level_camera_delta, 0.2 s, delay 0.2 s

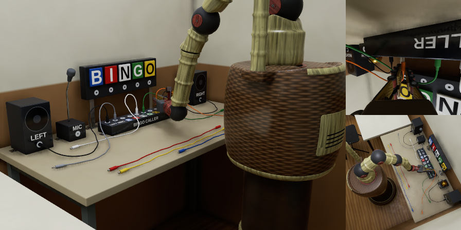R -79 430 1831, -36 2 93, -93 1 -36, 10. Base. Camera 1308, 0 27 96, 100 0 0

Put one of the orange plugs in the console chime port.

R499500502500500500490 B500500500
